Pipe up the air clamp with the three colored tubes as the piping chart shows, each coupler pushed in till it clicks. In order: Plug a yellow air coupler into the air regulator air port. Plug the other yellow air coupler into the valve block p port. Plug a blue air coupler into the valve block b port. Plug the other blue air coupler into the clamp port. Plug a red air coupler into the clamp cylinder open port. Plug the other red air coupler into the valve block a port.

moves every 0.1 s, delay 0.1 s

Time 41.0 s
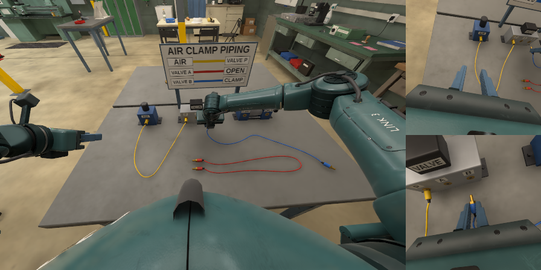C548 R510618371497588547600500507013e576541315 L415581321507571570599500489032e369533221 E496548

hold
R500500500
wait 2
R500501501
R500501503
R501501505501500500500
R501501506
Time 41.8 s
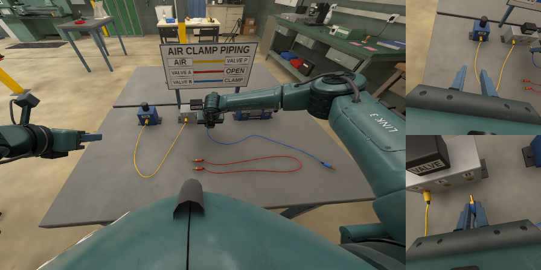C548 R511618372497588547600500507013e575542315 L415581321507571570599500489032e369533221 E496548

R501502506
R501502505500501500500
R501501505501501500500
R501501506
R501501506
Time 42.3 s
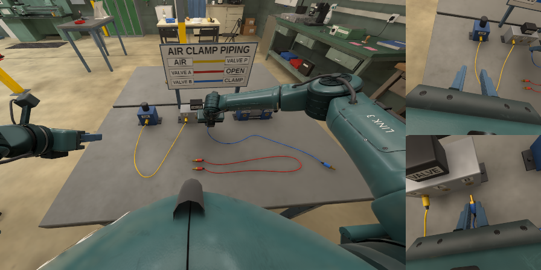C548 R511619374497588548600500506013e574543315 L415581321507571570599500489032e369533221 E496548

R501501505
R500500506
R500500506
R500500506
R500500506501501501500
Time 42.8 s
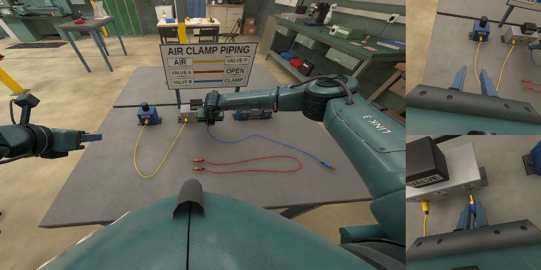C548 R511619377497587548600500506013e573543315 L415581321507571570599500489032e369533221 E496548

R499500505
R499500505500500500500
R500500506
R500500506
R500500506
